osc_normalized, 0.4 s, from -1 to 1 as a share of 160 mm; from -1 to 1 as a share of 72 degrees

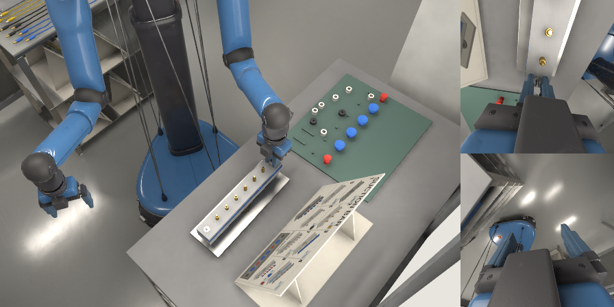R 445 -378 135, 0 0 -100, 0 -100 0, 94. L 446 234 100, 0 0 -100, -85 -53 0, 17. Base. Camera 1078 -38 1207, -53 12 -84, 27 96 -4

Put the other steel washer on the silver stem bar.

[0.000, 0.000, 0.000, 0.000, 0.000, 0.000, -1.00, 0.000, 0.000, 0.000, 0.000, 0.000, 0.000, 0.23, 0.000, 0.000, 0.000]
